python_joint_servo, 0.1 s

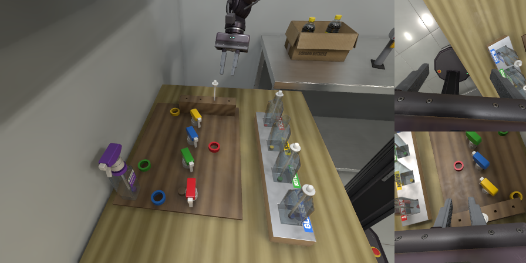R joints 52 133 -97 95 -25 48 -132, 181 -641 221, 50 23 -84, 42 -91 0, 28. L joints 146 -8 -135 98 -28 48 -159, 441 -51 326, 0 0 -100, 0 -100 0, 110. Torso joints 862. Base. Camera 723 -284 562, -52 -49 -70, -67 74 -2
right.servo_j([0.913, 2.325, -1.700, 1.659, -0.444, 0.830, -2.302])
right.gripper.move(0.028)
left.servo_j([2.549, -0.141, -2.359, 1.716, -0.483, 0.839, -2.774])
left.gripper.move(0.110)
torso.move(0.862)
base.move(0.000, 0.000, 0.000)

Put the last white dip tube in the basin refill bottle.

right.servo_j([0.963, 2.252, -1.766, 1.496, -0.405, 0.885, -2.275])
left.servo_j([2.549, -0.141, -2.360, 1.715, -0.482, 0.839, -2.774])
